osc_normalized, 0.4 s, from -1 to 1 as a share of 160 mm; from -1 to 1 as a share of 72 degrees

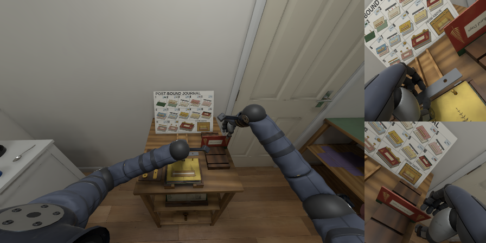R 630 -46 190, 0 1 -100, 94 34 0, 29, tips 15 24 124, 21 69 126, 4 69 126, -12 70 122, -28 71 109. L 503 148 89, 5 1 -100, -94 -34 -5, 8, tips 18 -30 106, 18 -62 108, 7 -43 67, -10 -41 59, -21 -41 54. Base. Camera 131 27 632, 74 25 -63, 32 -95 0

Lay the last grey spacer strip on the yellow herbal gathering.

[0.000, 0.000, 0.000, 0.000, 0.000, 0.000, 0.38, 0.000, 0.000, 0.000, 0.000, 0.000, 0.000, 0.000, 0.000, 0.000, 0.000, 0.000, 0.000, 0.000, 0.000, 0.000, -0.050, -0.017, 0.001, 0.000, 0.000, 0.000, 0.91, 0.000, 0.000, 0.000, 0.000, 0.000, 0.000, 0.000, 0.000, 0.000, 0.000, 0.000, 0.000, 0.000, 0.000, 0.000, 0.000, 0.000, 0.000]
